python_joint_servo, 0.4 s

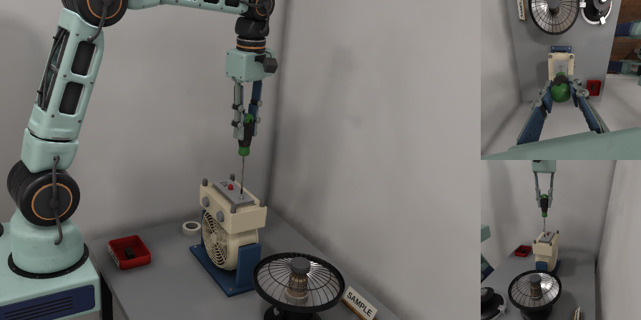R joints -6 13 2 86 -1 81 82, 490 62 409, 1 -1 -100, -96 -28 0, 31. Torso joints 350. Base. Camera -111 -945 841, 47 79 -40, 87 -48 7
arm.servo_j([-0.107, 0.221, 0.040, 1.504, -0.019, 1.413, 1.433])
arm.gripper.move(0.031)
torso.move(0.350)
base.move(0.000, 0.000, 0.000)

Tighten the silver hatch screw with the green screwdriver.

arm.servo_j([-0.022, 0.207, 0.133, 1.523, -0.030, 1.402, 0.515])
arm.gripper.move(0.022)
